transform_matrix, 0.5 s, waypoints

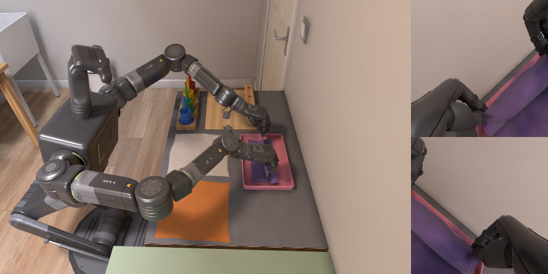R 742 28 84, 36 9 -93, 90 22 37, 0, tips 16 46 124, 22 54 127, 5 50 126, -12 46 122, -28 49 109. L 723 220 84, 37 -5 -93, -92 14 -37, 0, tips 14 -43 125, 25 -49 125, 7 -50 125, -10 -43 56, -22 -42 51. Base. Camera 633 -726 891, -12 73 -67, 99 14 -4
right matrix: -0.235 0.902 0.363 0.742 0.972 0.217 0.089 0.028 0.002 0.374 -0.928 0.084; gripper: 0.000; thumb: 0.016 0.046 0.124; index: 0.022 0.054 0.127; middle: 0.005 0.050 0.126; ring: -0.012 0.046 0.122; little: -0.028 0.049 0.109
left matrix: -0.146 -0.919 0.366 0.723 -0.989 0.137 -0.052 0.220 -0.002 -0.369 -0.929 0.084; gripper: 0.000; thumb: 0.014 -0.043 0.125; index: 0.025 -0.049 0.125; middle: 0.007 -0.050 0.125; ring: -0.010 -0.043 0.056; little: -0.022 -0.042 0.051
base: 0.000 0.000 0.000

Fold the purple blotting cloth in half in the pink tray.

right matrix: -0.231 0.875 0.425 0.793 0.973 0.206 0.106 0.032 0.005 0.438 -0.899 0.108; thumb: 0.019 0.077 0.107; index: 0.019 0.032 0.117; middle: 0.005 0.038 0.120
left matrix: -0.150 -0.889 0.434 0.775 -0.989 0.137 -0.061 0.224 -0.005 -0.438 -0.899 0.108; thumb: 0.019 -0.077 0.108; index: 0.018 -0.033 0.118; middle: 0.005 -0.035 0.116; little: -0.021 -0.041 0.052
